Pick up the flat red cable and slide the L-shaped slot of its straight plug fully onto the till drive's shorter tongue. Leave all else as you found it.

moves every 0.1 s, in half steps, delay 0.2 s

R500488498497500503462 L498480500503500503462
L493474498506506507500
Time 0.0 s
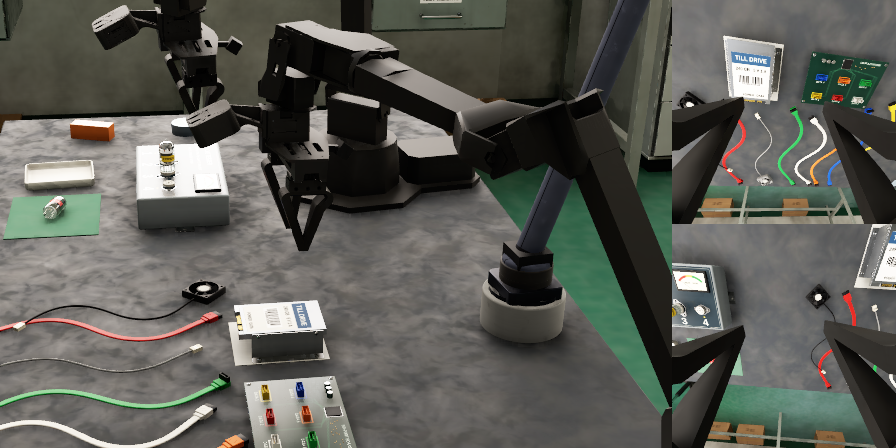C524 R462615577501600501529501404066 L494628523501600499528498404066

L488466495507518513500
L476464488509538520500
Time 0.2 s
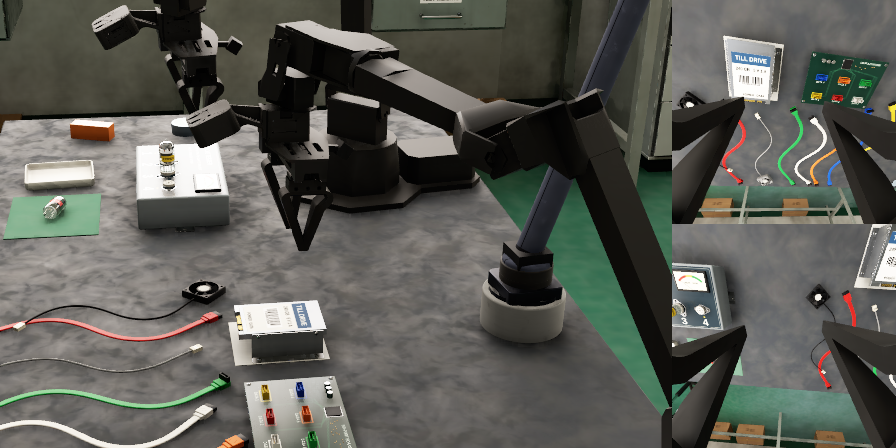C524 R462615577501600501529501404059 L494628523501600499528498404061

L462458481510558531500
R500492492496498501500 L452456475509572537500
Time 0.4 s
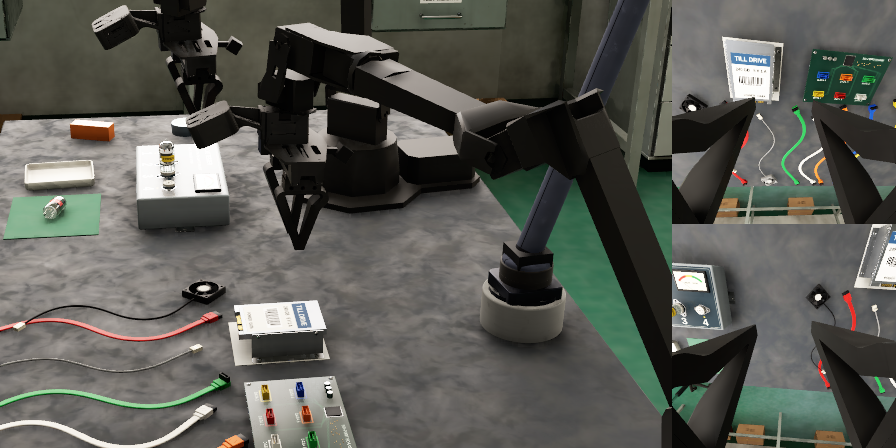C524 R462615577501600501529501404041 L493629523500600499522499402043

R499500482496494501500 L449460472504580540500
R503516462497486497500 L451462471500582541500
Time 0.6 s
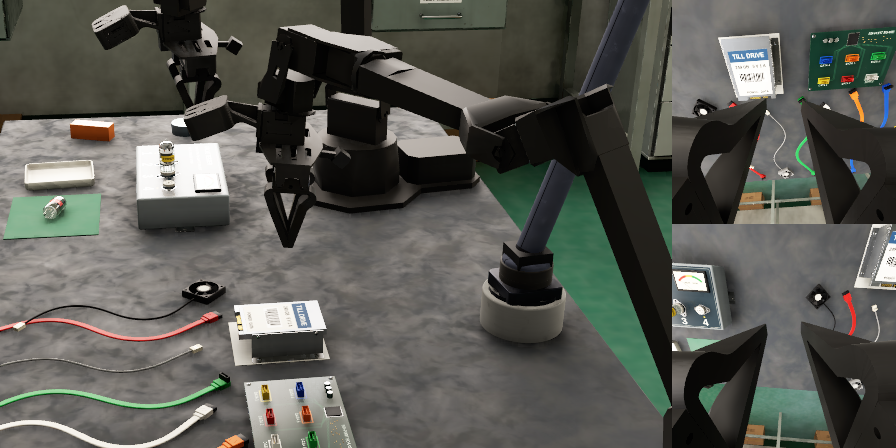C524 R462615577501600501529501404028 L490628522493600501503502400028

R504534443499478494500 L455464470496582542500
R509554423499470490500 L459462469492582543500
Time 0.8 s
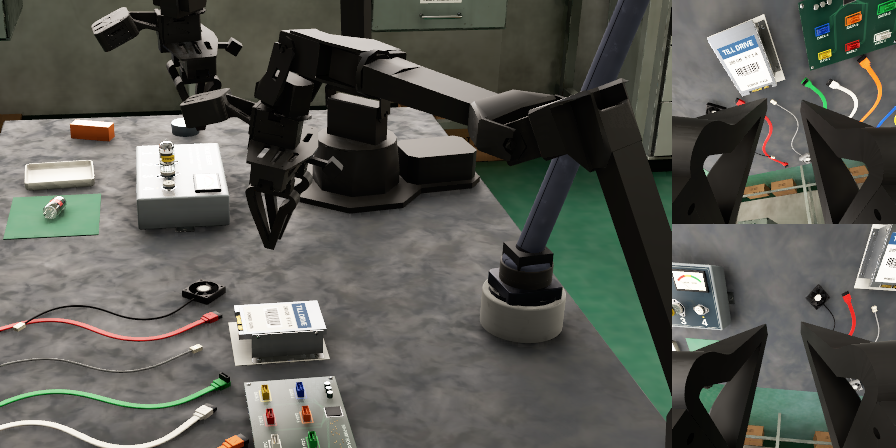C524 R462616577501600501530501405028 L486628520485599504479501402028

R513572406501464487500 L461460469491584546500
R515586395502460485500 L463456468487584547500
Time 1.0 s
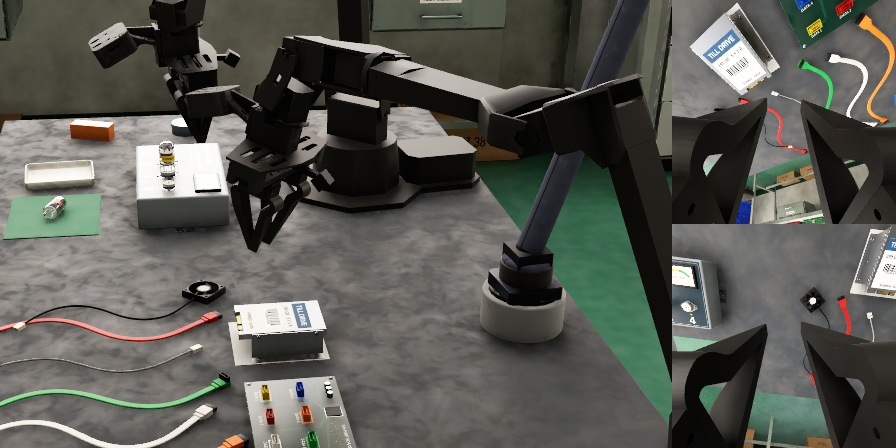C524 R462620572504600502536501407028 L483628518477597507456496410028

R517592390502456483500 L467456467483584548500
R518590392502458483500 L471456466479582547500
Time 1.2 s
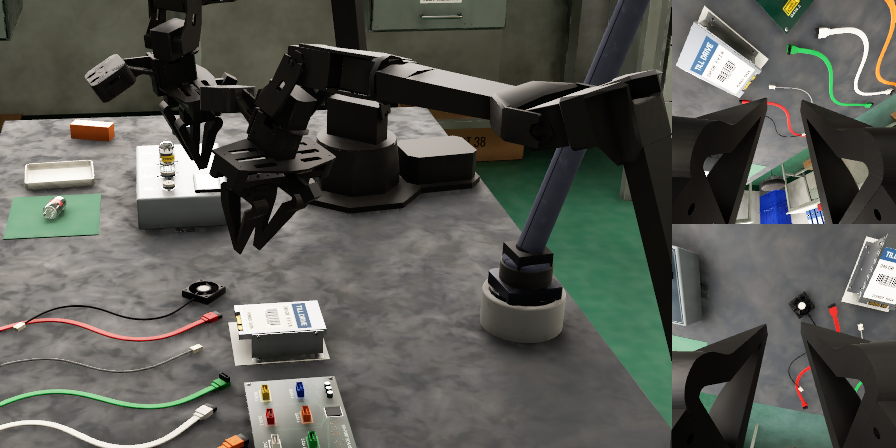C524 R463627566508600504546500411028 L480627516468594510435486425028

R517588399502460483500 L475456467475582548500
R515584414503468487500 L479456468472582551500
